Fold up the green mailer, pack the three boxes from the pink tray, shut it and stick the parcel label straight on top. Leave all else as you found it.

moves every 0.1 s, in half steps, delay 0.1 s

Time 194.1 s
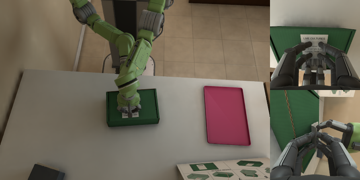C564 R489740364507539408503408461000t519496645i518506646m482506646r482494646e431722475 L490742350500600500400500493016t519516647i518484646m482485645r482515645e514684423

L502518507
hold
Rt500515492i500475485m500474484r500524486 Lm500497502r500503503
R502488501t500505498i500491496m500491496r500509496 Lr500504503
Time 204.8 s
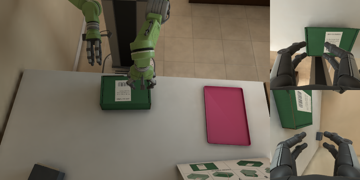C564 R450723400507538408503407462047t519469647i518531647m482531647r482469647e394701516 L504721370500600500400500499048t519532646i518468646m482469647r482531647e521684440

hold
hold
hold
hold
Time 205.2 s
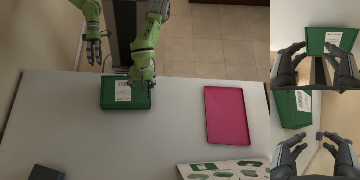C564 R450723400507538408503407462047t519469647i518531647m482531647r482469647e394701516 L504721370500600500400500499048t519532646i518468646m482469647r482531647e521684440

done
